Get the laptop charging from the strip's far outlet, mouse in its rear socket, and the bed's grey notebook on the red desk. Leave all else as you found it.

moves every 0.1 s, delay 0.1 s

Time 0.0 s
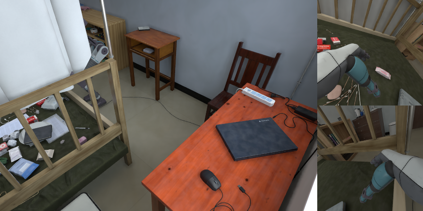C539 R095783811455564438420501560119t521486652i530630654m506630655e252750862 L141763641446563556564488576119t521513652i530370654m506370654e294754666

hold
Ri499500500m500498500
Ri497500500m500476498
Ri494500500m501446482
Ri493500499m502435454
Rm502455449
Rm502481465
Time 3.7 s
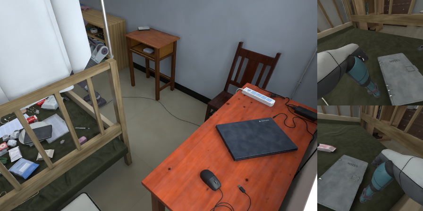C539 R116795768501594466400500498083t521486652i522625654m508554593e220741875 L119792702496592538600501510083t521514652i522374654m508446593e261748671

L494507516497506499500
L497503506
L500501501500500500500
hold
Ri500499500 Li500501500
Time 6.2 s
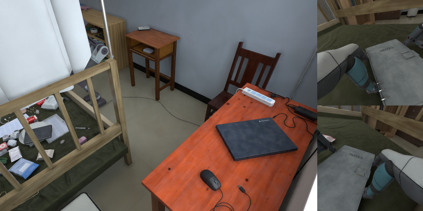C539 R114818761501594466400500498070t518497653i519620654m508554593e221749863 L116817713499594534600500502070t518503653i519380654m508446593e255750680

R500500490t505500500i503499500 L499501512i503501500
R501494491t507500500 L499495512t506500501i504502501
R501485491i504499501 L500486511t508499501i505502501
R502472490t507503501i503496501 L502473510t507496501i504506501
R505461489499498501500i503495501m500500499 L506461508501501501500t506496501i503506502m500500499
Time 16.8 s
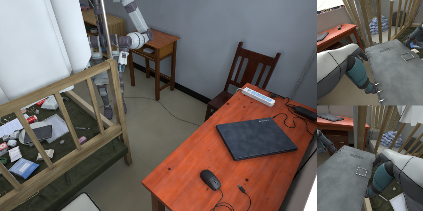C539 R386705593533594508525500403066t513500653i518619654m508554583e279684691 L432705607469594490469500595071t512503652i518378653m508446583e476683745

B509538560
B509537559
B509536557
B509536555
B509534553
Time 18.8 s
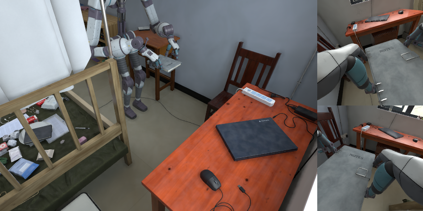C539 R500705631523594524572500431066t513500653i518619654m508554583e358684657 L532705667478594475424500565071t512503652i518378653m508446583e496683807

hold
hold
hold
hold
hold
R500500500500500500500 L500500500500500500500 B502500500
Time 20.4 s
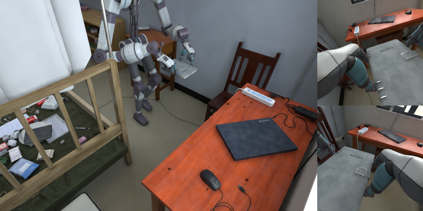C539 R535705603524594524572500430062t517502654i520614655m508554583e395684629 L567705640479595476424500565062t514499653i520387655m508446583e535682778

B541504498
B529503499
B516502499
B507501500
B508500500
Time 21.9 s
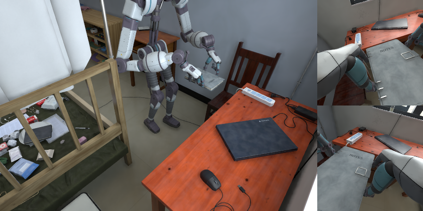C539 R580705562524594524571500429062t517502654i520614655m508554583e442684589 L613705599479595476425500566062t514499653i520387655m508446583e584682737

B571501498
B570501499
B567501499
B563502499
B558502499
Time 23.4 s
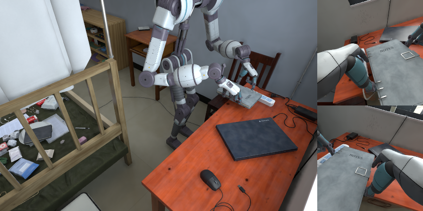C539 R627704515524594523570499429062t517502654i520614655m508554583e487684543 L661704552478595476426500567062t514499653i520387655m508446583e630682689

B550472500
B552471500
B549472500
B542476500
B531482500
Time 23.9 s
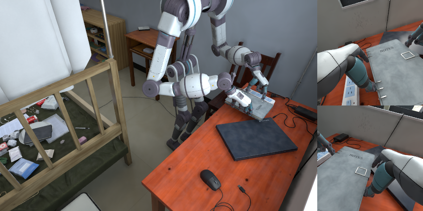C539 R636705485524594524570500429062t517502654i520614655m508554583e495684514 L670705522478595477426499567062t514499653i520387655m508446583e638682661

B518490500
hold
hold
hold
hold
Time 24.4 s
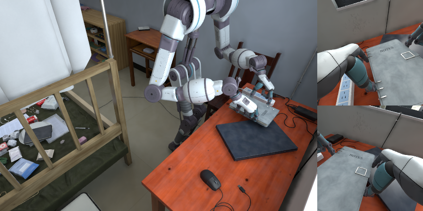C539 R638705479524594524570500429062t517502654i520614655m508554583e497684510 L671705516478595476426499567062t514499653i520387655m508446583e640682656

hold
hold
hold
hold
hold
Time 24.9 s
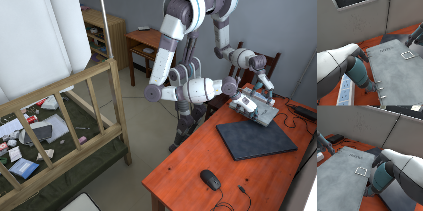C539 R638705479524594524570500429062t517502654i520614655m508554583e497684510 L672705515478595476426500567062t514499653i520387655m508446583e640682656

hold
R504499505 L495499494
R506499507 L493499493
R506499508 L493498494
hold
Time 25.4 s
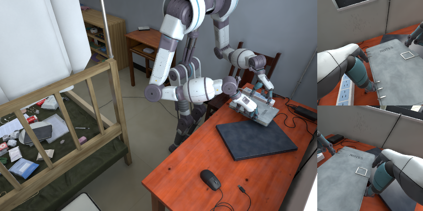C539 R639705479524594523570500428062t515502653i519614655m508554583e498685510 L671705515479595477425500566062t512498653i519386655m508446583e639683655

hold
hold
R500500513500502499500 L495499496499505501500
R496501520500506499500 L496499499499509501500
R492501529500510499500 L496499503499513501500
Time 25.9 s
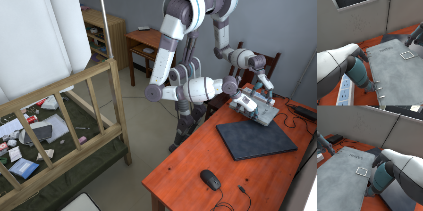C539 R638705480525594522567500426061t514503653i519615655m508554583e497686515 L671705515478595477427500568061t511497653i519386655m508446583e642682656

R490501535500513500500 L496499505499516501500
R489501538500515500500 L496500505499518502500
R490501538500516499500 L496500504499518502500
R491501537500516499500e497500556 L495500504499518502500
R491502537500515500500e493497535 L493501504499518502500
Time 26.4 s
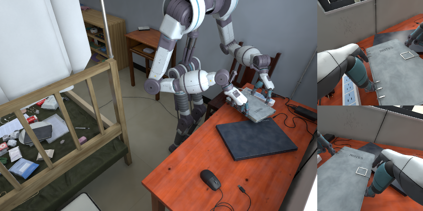C539 R631706495531594515544500410061t514503653i519615655m508554583e494688545 L672706519473595484448500585061t511497653i519386655m508446583e657672663

R492505537499515500500e490496519 L492505505500518502500
R493509536500514500500e492496520 L491508505500517502500
R496511529500510500500e494497512 L491511504500513502500
R500510520500505499500e495498498 L491510503499508501500
R502508511500502499500e498500492 L491507501
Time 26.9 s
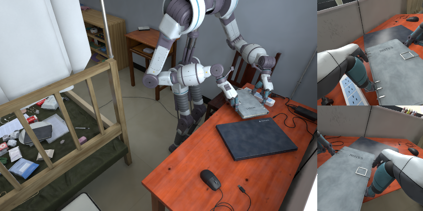C539 R625710510533594507521500402061t514503653i519615655m508554583e489685552 L671710523470595491472500596061t511497653i519386655m508446583e666666666

hold
hold
L493499498
hold
R505501503 L492502499
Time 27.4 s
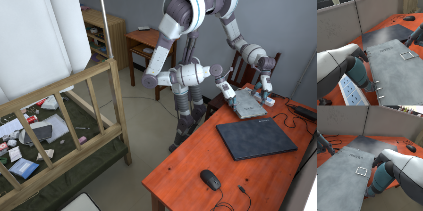C539 R625711512533594506519500402061t514503653i519615655m508554583e488685551 L671711523470595492473500596061t511497653i519386655m508446583e666666667

R505504503 L492504499
R504505503 L492505499
R505505503 L492505499
R505505503 L492505499
R505505502 L493506499
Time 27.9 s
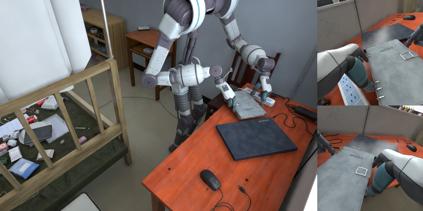C539 R625714512533594506519500402061t514503653i519615655m508554583e488685552 L671713524470595492473500596061t511497653i519386655m508446583e665666667

R505505502 L492506498
R505505502 L492505498
R505505502 L493505498
R505505502 L493505498
R505505502 L493506498
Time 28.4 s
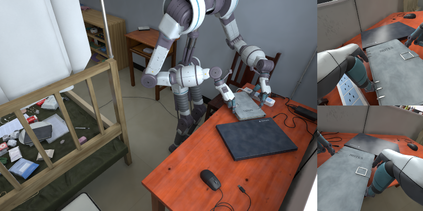C539 R625717512533594507519500402061t514503653i519615655m508554583e487685552 L671717524470595492473500596061t511497653i519386655m508446583e664666667

R505505502 L492505498
R505505502 L492505498
R505505502 L492505498
R505505502 L493506498
R500500500500500500500 L500500500500500500500
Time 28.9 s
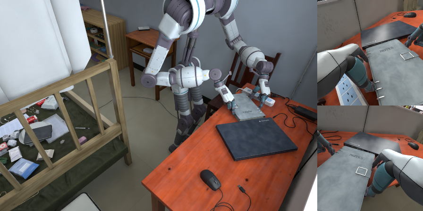C539 R624720512533594506519500402061t514503653i519615655m508554583e486684552 L671719524470595491473501596061t511497653i519386655m508446583e664667667

hold
hold
hold
hold
hold
R499499500 L501500500
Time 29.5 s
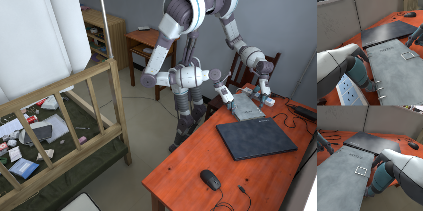C539 R624720512533594506519500402061t516503654i520613655m508554583e486684552 L671719524470595491473501596062t514498653i520386655m508446583e664666667

R496498499t505500500i501499500m500500501 L504499501i501500500m500500501
R495497499t505497500i501503500m500500505 L505497501t506503500i501497500m500500505
R495496499t503493499i500507499m500500508 L504496501t504506499i500494499m500500508
R497497499i500507499m500500507 L503497500i500494499m500500507
Rt502494500m500500504 Lt502505500m500500505
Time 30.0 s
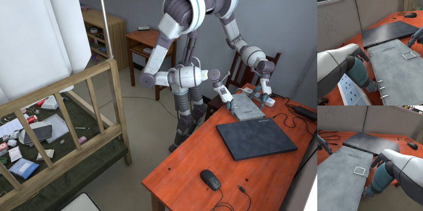C539 R622719512533594506519500402066t520499653i521617655m508554590e484683552 L673718525470595491473501596067t520502653i521382655m508446590e665666667

Rt501497500m500500502
Rt501499500 Lt501502500
hold
R500498500 L500498501
R500489500 L500489500
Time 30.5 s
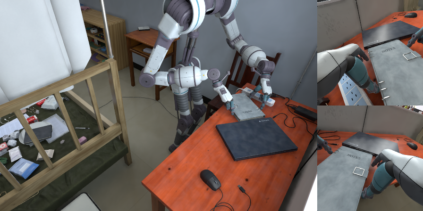C539 R622718511533594506519500402071t521495653i521620654m508554593e484683552 L673718524470595491473500596072t521505653i521380654m508446593e665665667

R500477499t501502500i500497500e504502497 L501478499500500499500t500499500i500503500
R500464493499498501500t500506500i500494500e506504488 L506471492499498495500t500499500i500507500
R499460484497495502500t500508500i500491500e506505477 L512471485498496490500i500509500
R497471470494490503500t500510500i500490500 L516480479496495486500i500510500
R496488459492485504500t500510500i500490498 L519490476496495483500i500510498
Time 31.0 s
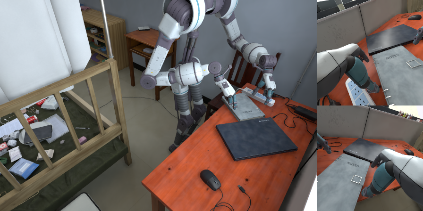C539 R621703505531595504526496404058t522504653i521610654m508554593e486685543 L678706519482598487469507595066t521504653i521390654m508446593e666666664

R495497452491483504500t500509498i500490493 L520495473496494482500i501510492
R495498451491483503500t501510491i502490487e480481432 L522496472496493483500i502510487
R494498452491483503500t502511484i503491484e479475432 L524502469500491487500i503509484
R495498453491483504500t502509483i503492489e480472435 L527508465504489491500i502508489
R495499453491484504500t501507489i502491495e481469439 L524514467509488499500i501508495
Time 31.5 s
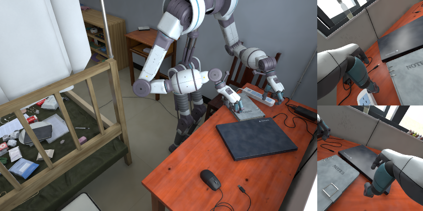C539 R618702480523597496555484418031t524522638i524592637m508554593e476675509 L692705504508598485459517589057t521504653i524408636m508446593e660677647

R495499451491484503500t500507495i500495498 L519515473511489506500t500498500i500499500
R495499451492483503500t500509499i500497500 L513513481510492507500t500493501i500501499m500500498
R495499451492482504500t500503501i500499500 L509509487507494505500t500499500i500502500m500500499
R494500451493482504500t500497501i500497499m500500498 L504505494504497503500t500497500i501505500m500500501
R493502450494482503500t500498500i500498500m500501500 L501501498t500495499i500505500m500500501
